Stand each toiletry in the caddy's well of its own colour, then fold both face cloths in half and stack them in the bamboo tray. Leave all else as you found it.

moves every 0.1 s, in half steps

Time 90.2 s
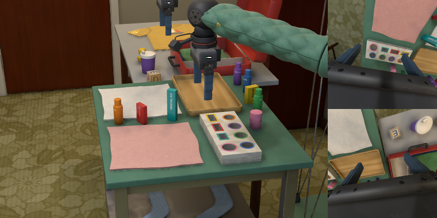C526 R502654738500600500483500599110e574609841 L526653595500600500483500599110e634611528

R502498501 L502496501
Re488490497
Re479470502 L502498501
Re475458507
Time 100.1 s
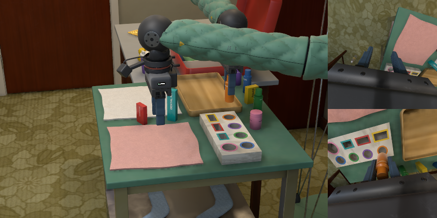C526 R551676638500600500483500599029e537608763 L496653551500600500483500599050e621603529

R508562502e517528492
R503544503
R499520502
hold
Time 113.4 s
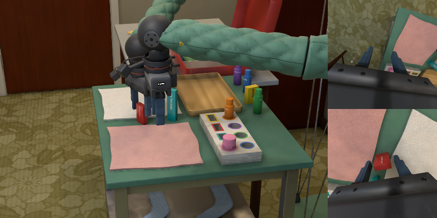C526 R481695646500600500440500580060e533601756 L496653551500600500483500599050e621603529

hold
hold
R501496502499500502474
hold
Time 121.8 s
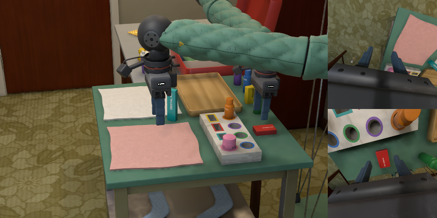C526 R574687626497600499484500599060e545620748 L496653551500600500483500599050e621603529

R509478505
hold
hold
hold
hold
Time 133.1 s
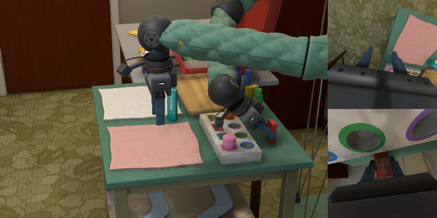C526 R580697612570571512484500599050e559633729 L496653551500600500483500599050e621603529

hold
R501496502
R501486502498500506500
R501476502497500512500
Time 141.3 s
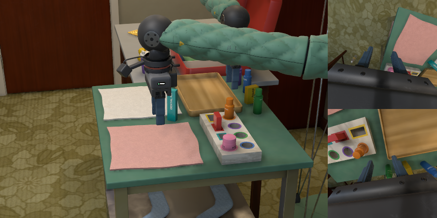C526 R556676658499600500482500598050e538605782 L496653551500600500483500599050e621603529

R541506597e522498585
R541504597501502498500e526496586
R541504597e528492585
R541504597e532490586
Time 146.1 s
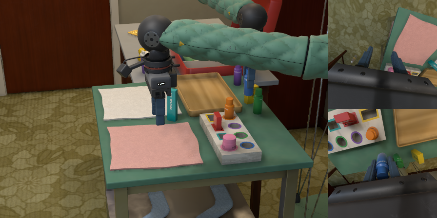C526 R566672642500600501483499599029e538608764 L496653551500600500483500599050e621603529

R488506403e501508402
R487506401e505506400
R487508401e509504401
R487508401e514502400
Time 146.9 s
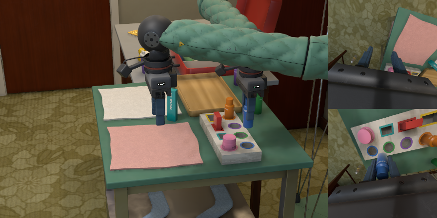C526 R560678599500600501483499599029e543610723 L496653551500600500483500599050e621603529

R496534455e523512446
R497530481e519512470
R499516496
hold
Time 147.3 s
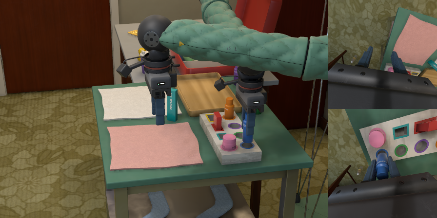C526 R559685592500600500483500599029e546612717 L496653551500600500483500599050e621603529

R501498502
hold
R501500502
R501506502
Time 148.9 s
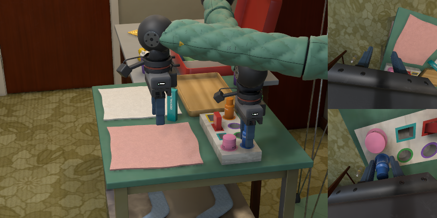C526 R558693592500600500483500599044e549616716 L496653551500600500483500599050e621603529

hold
R503494503
R503474503
R501452502e488478492
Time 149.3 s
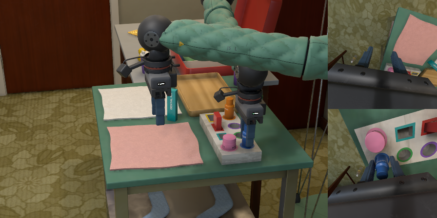C526 R559692592500600500483500599040e548615717 L496653551500600500483500599050e621603529

R501426502e481468493
R502412509e480468498
R512428539e478480527
R521458572500500500504e480494557
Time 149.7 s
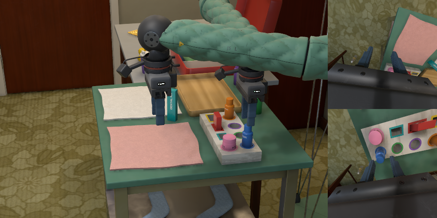C526 R559676595499600500483500599040e543609721 L496653551500600500483500599050e621603529

R527486595e485506575
R531500604501500498508e489512582
R532508609e492516587
R533508605e496512586
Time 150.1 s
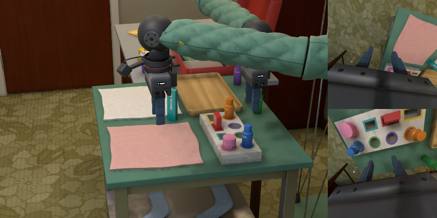C526 R565675617500600500483500599048e539611740 L496653551500600500483500599050e621603529

R533508605e498510587
R531508604e500506587
R530508606e504506590
R530506606500500500505e507502591
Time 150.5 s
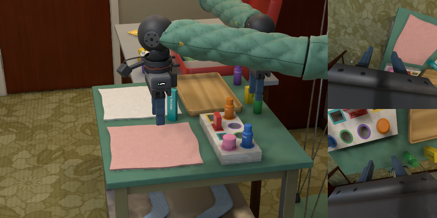C526 R571677639500600500483500599048e539612761 L496653551500600500483500599050e621603529

R529506602e509500586
R528506593
R521504572502500499497
R514502552
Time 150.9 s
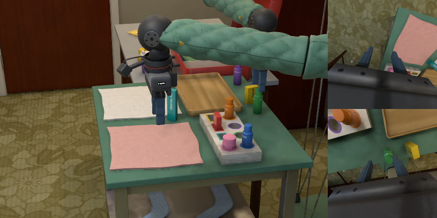C526 R577679658500600500483500599053e542612779 L496653551500600500483500599050e621603529

R509500527
R504500509500500500500
hold
hold
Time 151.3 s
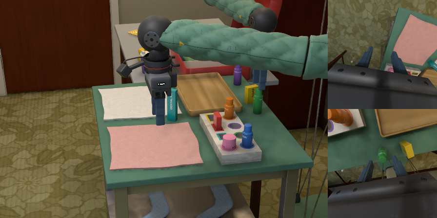C526 R578679662500600500483500599050e543612782 L496653551500600500483500599050e621603529

hold
hold
R503518503
R501542504e507512498
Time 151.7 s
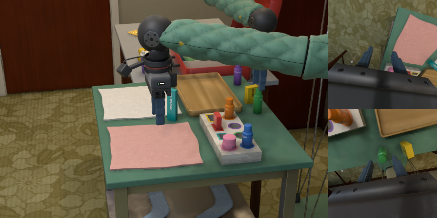C526 R578681662500600500483500599050e543613782 L496653551500600500483500599050e621603529

R501556504e509516496
R501560502
R502550501
R501536502
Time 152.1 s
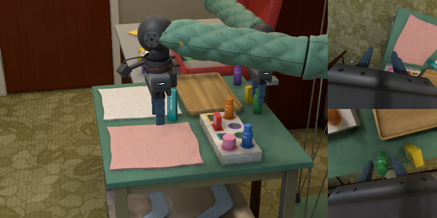C526 R578693662500600500483500599050e546617782 L496653551500600500483500599050e621603529

R501518502
R501504502
hold
R501498502499500502474
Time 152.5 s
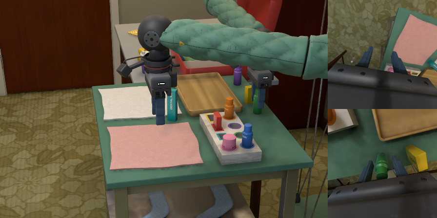C526 R578696662500600500483500599050e547619782 L496653551500600500483500599050e621603529

hold
R502498501500500500500
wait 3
R501496502500500500494
hold
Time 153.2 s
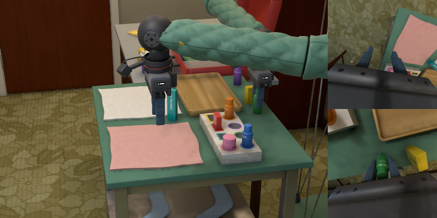C526 R578696662500600500483500599029e547619782 L496653551500600500483500599050e621603529

hold
hold
R502480501
R499460496e486482492
R493446479e479478478
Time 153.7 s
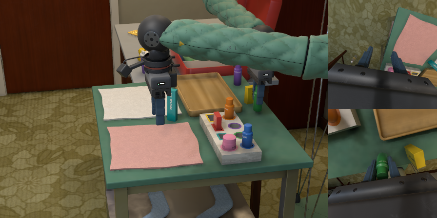C526 R577692661500600500483500599029e546617781 L496653551500600500483500599050e621603529

R486444461e477480458
R476460437e478486438
R469476418e483492420
R467488412e489496416
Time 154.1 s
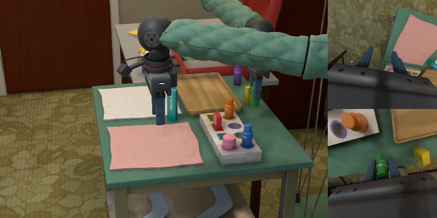C526 R572684648500600501483499599029e541614769 L496653551500600500483500599050e621603529

R466490414e492496419
R465490411e493496415
R466490414e495494413
R466490414e499494415
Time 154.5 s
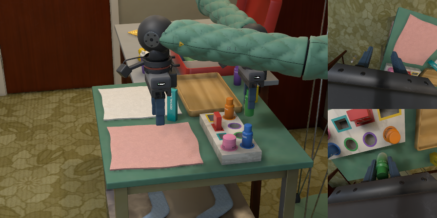C526 R565682629500600501483499599029e540613752 L496653551500600500483500599050e621603529

R466490414e504492414
R470496421e506494421
R475500433e507496429
R482508453
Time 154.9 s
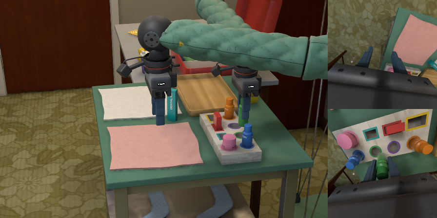C526 R558682611500600501483499599029e541612735 L496653551500600500483500599050e621603529

R488514476
R496510491
hold
hold
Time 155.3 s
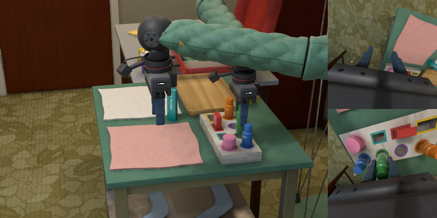C526 R556684607500600500483500599029e542612732 L496653551500600500483500599050e621603529

R501498502
hold
R502506501
R502514501
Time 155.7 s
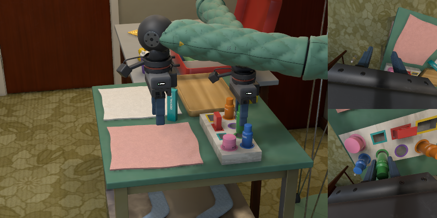C526 R556685607500600500483500599029e542613732 L496653551500600500483500599050e621603529

R501518502
R503518503
R503518503
R501520502
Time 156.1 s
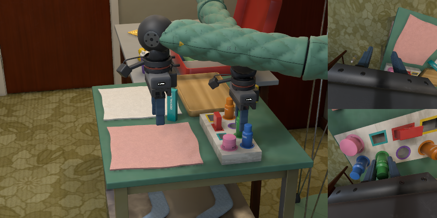C526 R556690607500600500483500599029e544615732 L496653551500600500483500599050e621603529

R501516502
R502512501
hold
R501498502
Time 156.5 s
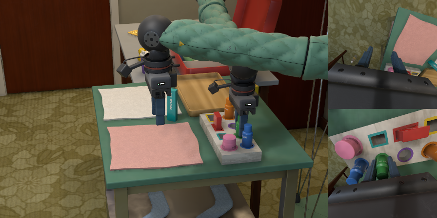C526 R556693607500600500483500599029e545616731 L496653551500600500483500599050e621603529

hold
hold
R503498503500500500515
R503498503500500500511
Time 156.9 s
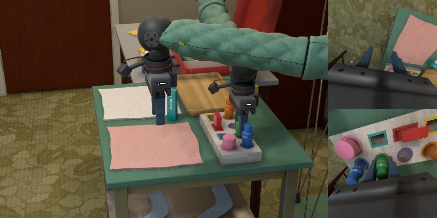C526 R556693607500600500483500599039e545616732 L496653551500600500483500599050e621603529

R502496501
hold
R501494502
R501476502e494488492
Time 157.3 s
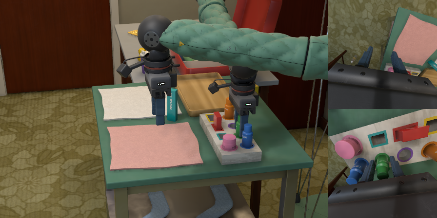C526 R556693607500600500483500599040e545616731 L496653551500600500483500599050e621603529

R501454502e487478494
R502430507e484472500
R504418516e481472509
R506428545e478474535
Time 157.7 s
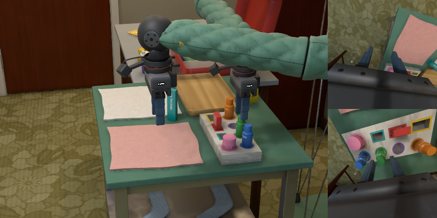C526 R556678610500600500483500599040e540610733 L496653551500600500483500599050e621603529

R509454577500500500505e482486565
R512478597e489496582
R512496605e494502588
R513504608e497502591
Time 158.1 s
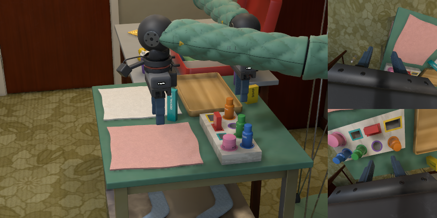C526 R558674630500600500483500599045e537608752 L496653551500600500483500599050e621603529

R514504606e501500592
R514504606e504496595
R513504608501500498504e510496598
R514504606e513494595
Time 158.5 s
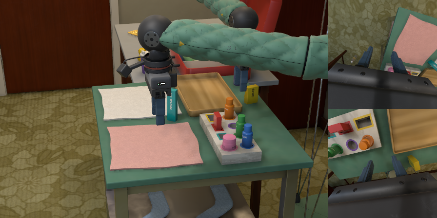C526 R561675653500600500483500599049e538608774 L496653551500600500483500599050e621603529

R513504608e515490596
R513504608e518486597
R513504608e523484596
R512502603e523482594
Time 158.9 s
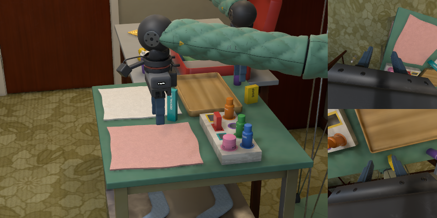C526 R564677676500600500483500599049e543605797 L496653551500600500483500599050e621603529

R512504603502500501504e528480593
R514504606e534478595
R514502606e537472598
R513504608500500500497e543470599
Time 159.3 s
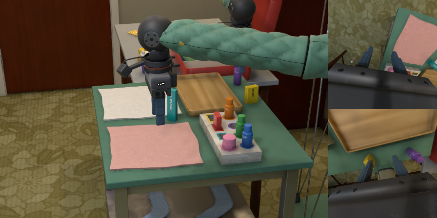C526 R566678698500600500483500599053e550600819 L496653551500600500483500599050e621603529

R512504603e546468594
R513504599e548468588
R512502591e544466579
R507502571e536472558
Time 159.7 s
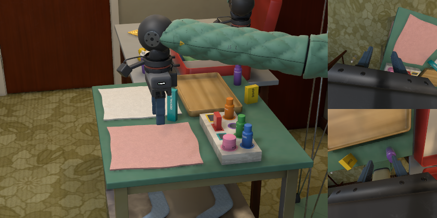C526 R568679719500600500483500599050e561593838 L496653551500600500483500599050e621603529

R506500552e526478541
R504500528
hold
hold
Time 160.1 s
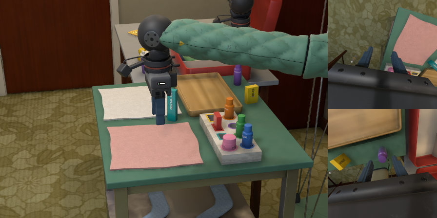C526 R569679724500600500483500599050e565590845 L496653551500600500483500599050e621603529

R502498501
R504502501
R503520503
R501540504
